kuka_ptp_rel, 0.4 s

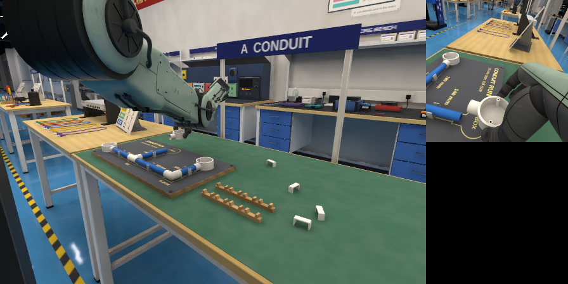R joints -50 63 41 46 -95 -38, 393 651 95, -44 -7 -89, -24 97 4, 38, tips 19 17 148, 20 94 150, 8 54 76, -13 52 68. Torso joints 477. Camera 90 -350 337, 40 87 -27, 91 -42 -1

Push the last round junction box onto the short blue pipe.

PTP_REL {A1 -1.07, A2 1.53, A3 -9.12, A4 0.05, A5 2.71, A6 -7.81}
GRIP(22.7)
